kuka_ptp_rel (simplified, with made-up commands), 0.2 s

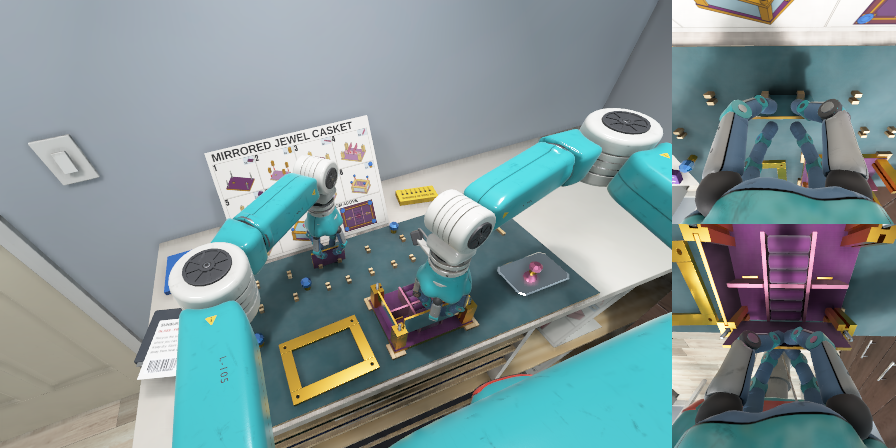R joints 95 35 -75 117 -84 84 57, 327 -39 103, -2 2 -100, -71 -70 0, 3, tips 0 -7 122, 8 0 122, 0 9 122, -8 0 122. L joints 91 25 -76 55 -88 87 2, 582 90 67, 0 -1 -100, 70 -72 0, 26, tips 0 20 123, 20 0 123, 0 -19 123, -20 0 123. Torso joints 362. Base. Camera 93 191 611, 71 -19 -68, -33 -94 -9

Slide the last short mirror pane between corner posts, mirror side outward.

R: PTP_REL {A1 -0.09, A2 -0.11, A3 -0.09, A4 -0.07, A5 -0.16, A6 -0.07, A7 0.01}
R: GRIP(0.0)
R: SET_index({index_x 0.0, index_y -1.0, index_z 0.0})
L: PTP_REL {A1 -0.16, A2 0.05, A3 -0.08, A4 0.22, A5 -0.07, A6 -0.16, A7 0.13}
L: GRIP(25.4)
